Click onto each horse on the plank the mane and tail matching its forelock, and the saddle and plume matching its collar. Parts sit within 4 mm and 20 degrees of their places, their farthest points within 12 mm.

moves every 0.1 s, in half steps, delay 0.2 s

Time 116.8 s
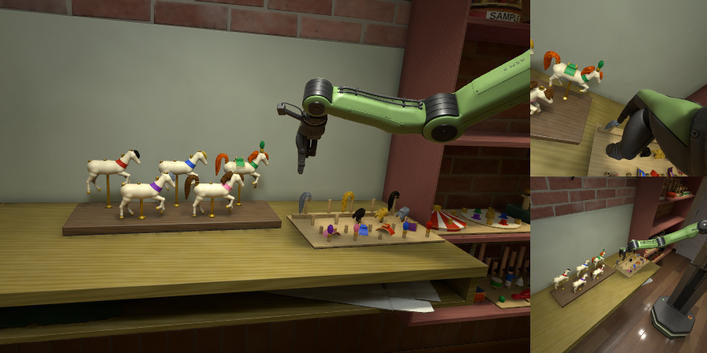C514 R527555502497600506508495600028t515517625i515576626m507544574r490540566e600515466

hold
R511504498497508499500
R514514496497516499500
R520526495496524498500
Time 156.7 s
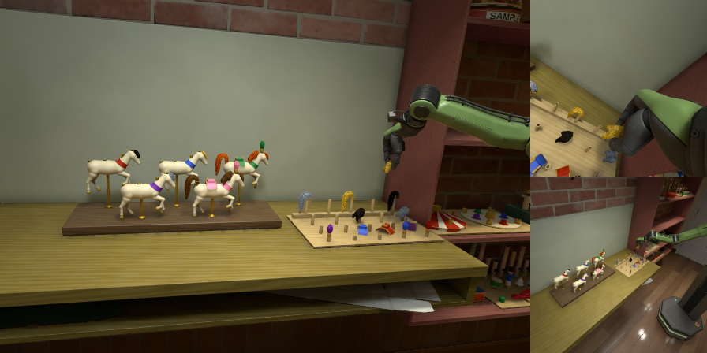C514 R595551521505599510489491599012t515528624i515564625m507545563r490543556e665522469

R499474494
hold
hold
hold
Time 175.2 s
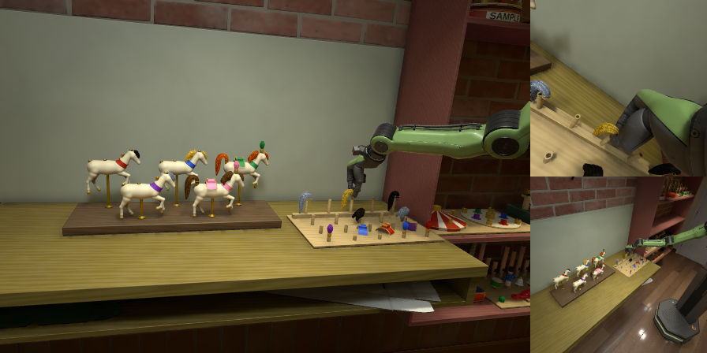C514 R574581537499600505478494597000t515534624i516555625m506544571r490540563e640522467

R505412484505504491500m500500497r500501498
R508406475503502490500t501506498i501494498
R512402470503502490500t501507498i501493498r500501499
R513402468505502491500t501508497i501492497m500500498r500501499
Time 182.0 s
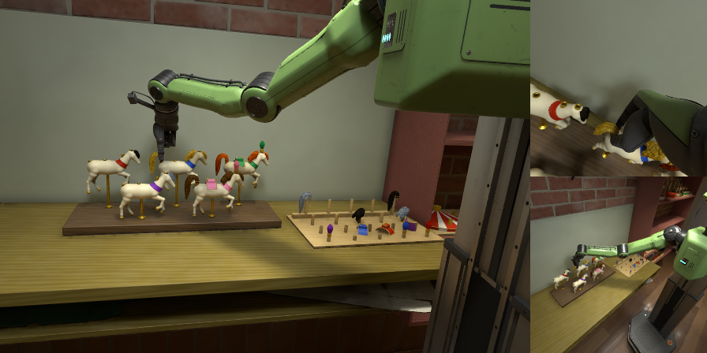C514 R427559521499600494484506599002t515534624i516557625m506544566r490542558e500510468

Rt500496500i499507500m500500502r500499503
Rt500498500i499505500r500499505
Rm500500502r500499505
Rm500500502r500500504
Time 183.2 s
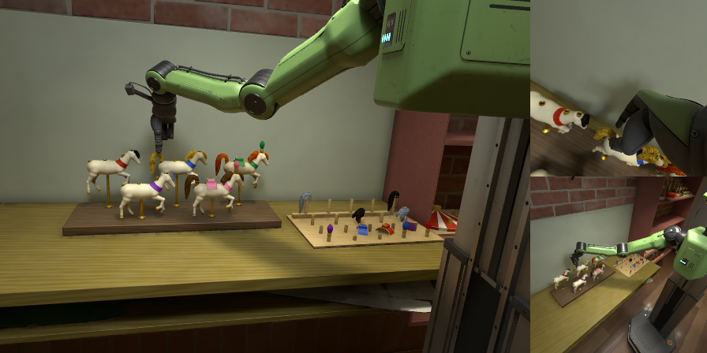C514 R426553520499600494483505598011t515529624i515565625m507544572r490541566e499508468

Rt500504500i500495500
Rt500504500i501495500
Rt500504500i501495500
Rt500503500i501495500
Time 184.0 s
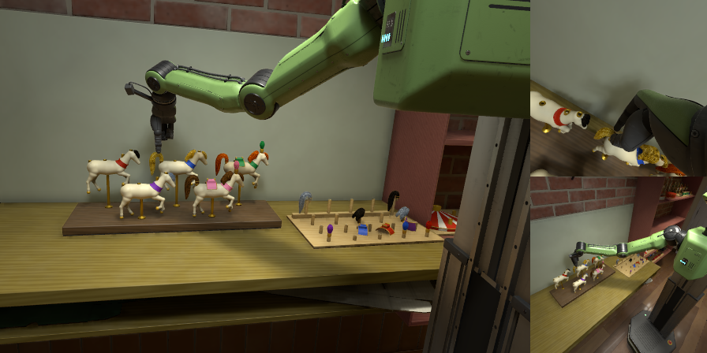C514 R426553520499600494483506598000t515535624i516556626m507544574r490541566e499508468

Rt500504500
R500500500t500504500
R501506501t500501500i500497499
R503514503500502500500t500505498i500492497m500500499r500500499
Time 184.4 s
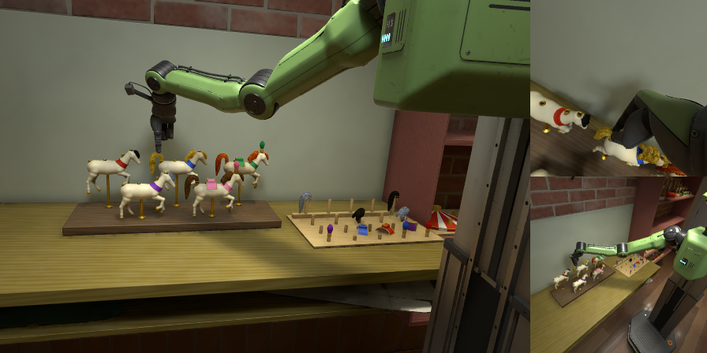C514 R426553520499600494483506598000t515539624i517552626m507544574r490541566e499508468

R506522503t500504498i500494498m500500497r500500497
R504528504500500500500t500507498i501493498
R507536504t501512496i502488496m500500497r500500497
R507544504t501516494i502486494m500500497r500500497
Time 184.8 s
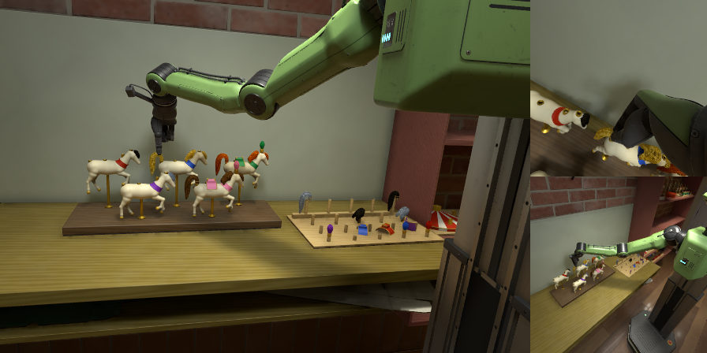C514 R426555521498600494484505599000t515539624i517550625m507544573r490541565e499509468

R507544504t501515495i502488495m500500497
Rt502516495i502487495m500500497r500501497
Rm500500497r500501497
hold
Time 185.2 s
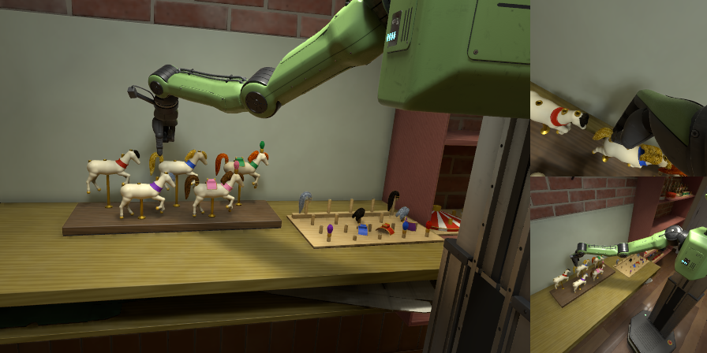C514 R426555521497600495483504598000t515538624i517548625m507544570r490541561e498508468

Rt502514496i502491497m500500497r500501498
R508544503t501512496i501493497
Rt501510497i501495498m500500499r500501500
R508544503m500500501r500500502
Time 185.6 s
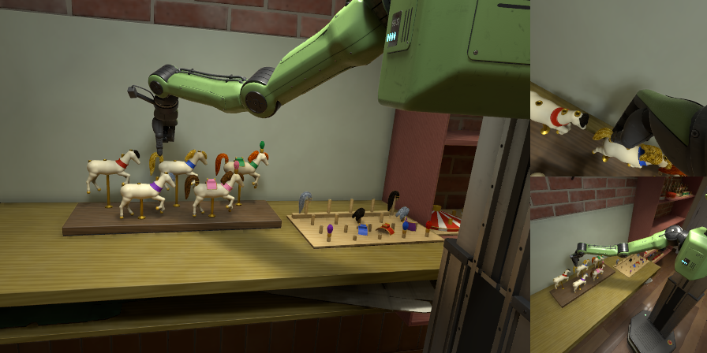C514 R426555521497600495483505598000t515538625i517548625m507544566r490542558e498508468

Rt501513497i501494498m500500502
hold
R508544503
R508540503t500507498i500499499m500500501r500499501
R504518499t500506499i500499500m500499503r500499503
R499496496t500505499i500501500m500499504r500499504
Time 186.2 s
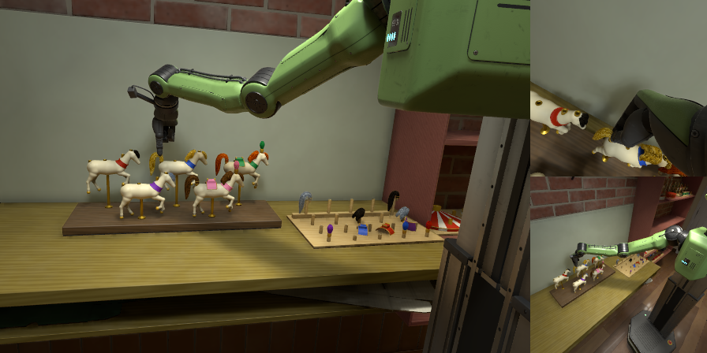C514 R426555521497600495483504598000t515538625i517548625m507544567r490542559e499508468

R497492494m500500504r500499504
Rt501504499m500500504
Rt501503499i500501500r500499502
R501496499r500500502
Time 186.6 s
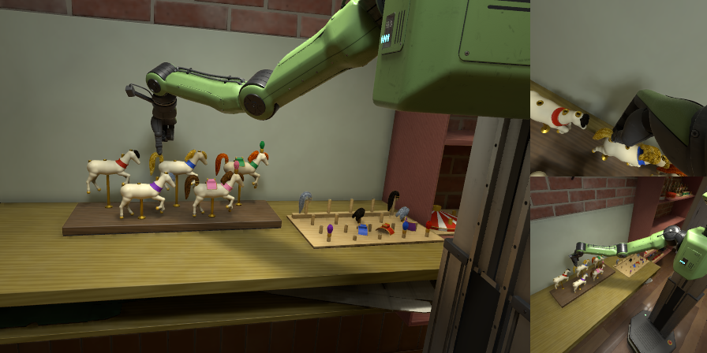C514 R426554521499600494484506598000t514539625i517550625m507543570r490541563e499509468

Rm499500501
hold
R500486500t501500500i499504501
R501466499501502499500t500490500i498517503m500500501
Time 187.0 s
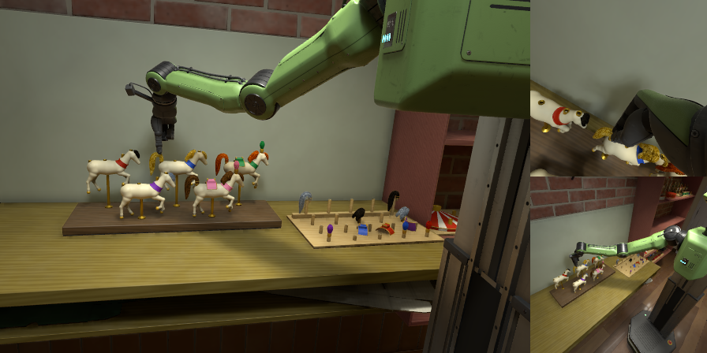C514 R426554521499600494483505598000t514538625i517550625m506543573r490540565e499509468

R516460487503504497500t500481500i498523501
R538470473506506492500t500481499i498523500
R557484463507508490500i499515498
R565494460510508490500i500507498
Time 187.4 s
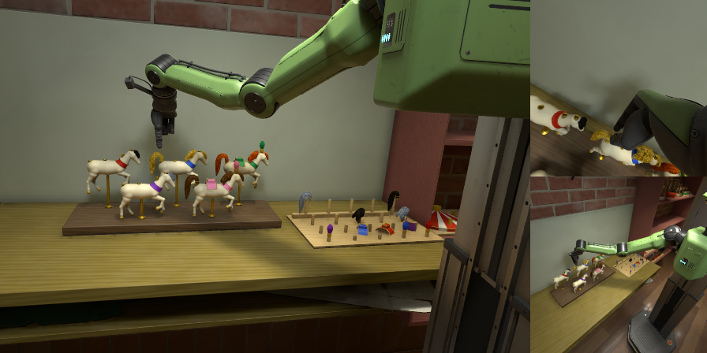C514 R426549520499600495484505599001t515534625i516557627m506543574r490540566e500508469

R571500455513506493500
R574502452514504494500
R574502452514504497500
R574500452513502499500
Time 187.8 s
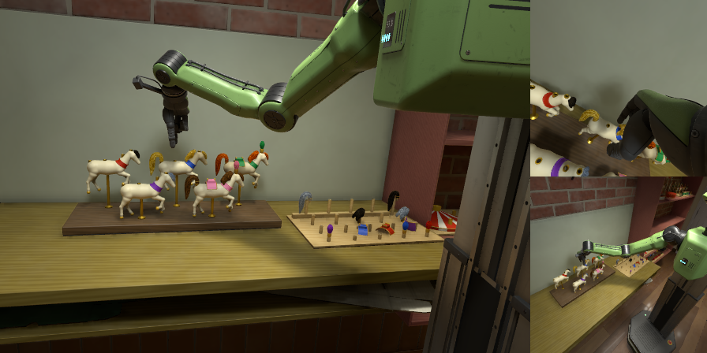C514 R440546512505600502490498599027t515518624i515576625m506543574r490540566e511516472

R561500459511502500500
R547500470508500500500
R527502482
hold
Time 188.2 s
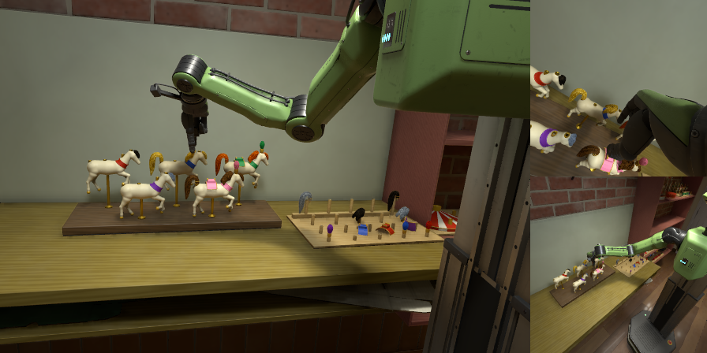C514 R455546503506599512491488599027t515517624i515576625m506543574r490540566e526521475

hold
hold
hold
B498500499
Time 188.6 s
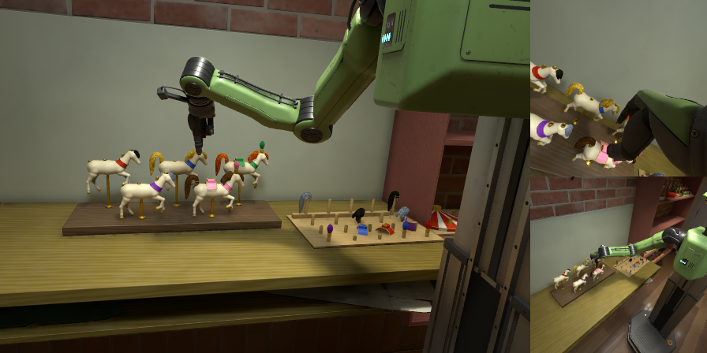C514 R458546501506599514491486599027t515517624i515576625m506543574r490540566e529522476

B491500494
B478500487
B463501479
B451501472
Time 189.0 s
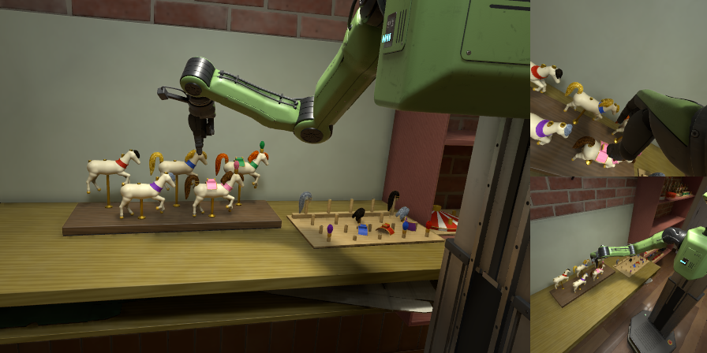C514 R459546501506599514492486599027t515517624i515576625m506543574r490540566e531522476

R513496501 B442502467
B438502465
B436502465
B439502467
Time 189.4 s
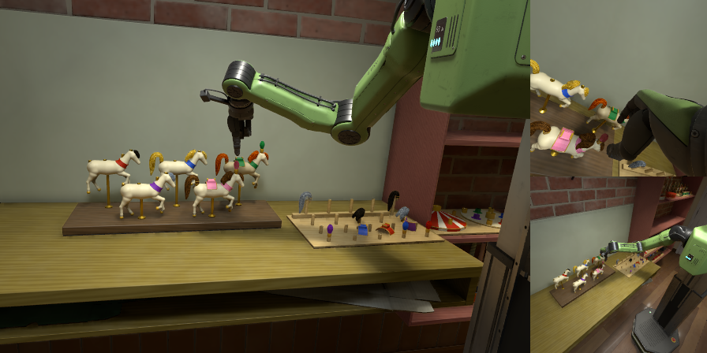C514 R489546509507599514499486599027t515517624i515576625m506543574r490540566e557522479

B445502469
B454501474
R496500499 B465501482
B479500490
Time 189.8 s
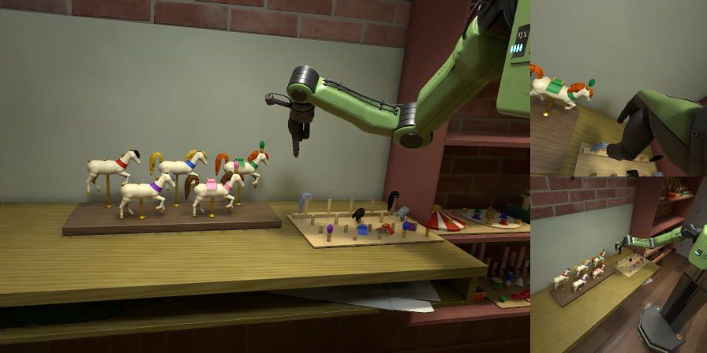C514 R524546515508599513508486599027t515517624i515576625m506543574r490540566e593522479

hold
hold
hold
hold
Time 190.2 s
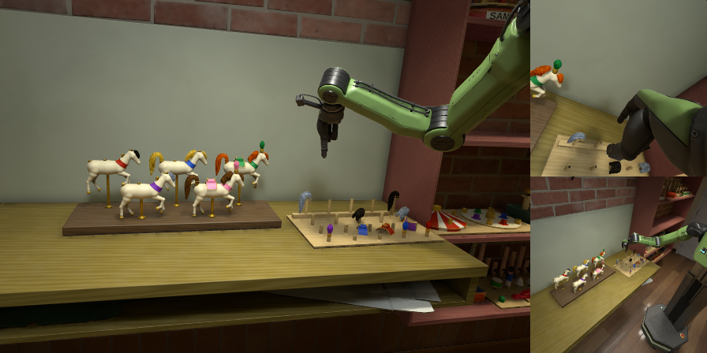C514 R544546517509599513513486598027t515517624i515576625m506543574r490540566e607522478

hold
R503498499
hold
hold
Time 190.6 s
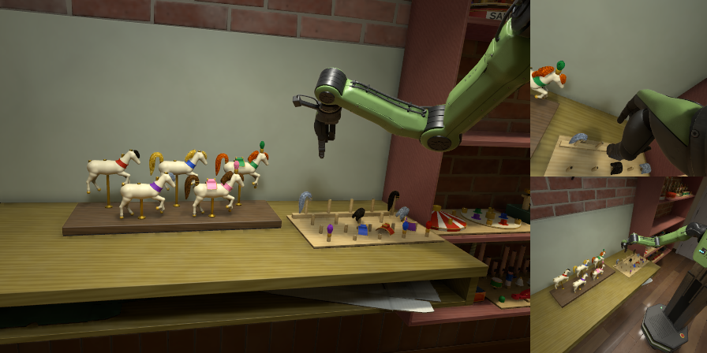C514 R543546517509599513512486598027t515517624i515576625m506543574r490540566e607522478

hold
hold
R514514493503500499500
R528532487
